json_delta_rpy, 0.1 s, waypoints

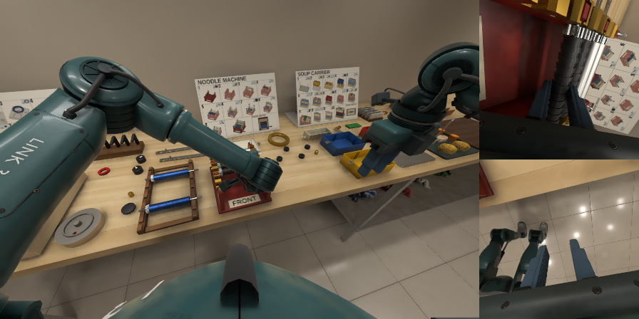R 377 -309 224, -1 1 -100, 26 -96 -1, 32. L 501 -11 100, 74 21 -64, 62 17 76, 24. Base. Head 0 42. Camera 113 0 491, 74 0 -67, 0 -100 0

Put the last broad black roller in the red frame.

{"right": {"position": {"x": -0.2, "y": -0.1, "z": -0.2}, "rotation": {"roll": 0.1, "pitch": -0.7, "yaw": 0.1}}, "left": {"position": {"x": -2.0, "y": 0.0, "z": -2.7}, "rotation": {"roll": 0.3, "pitch": 0.2, "yaw": 0.1}, "grip": 0.00}, "head": {"pan": -0.5, "tilt": -0.3}}
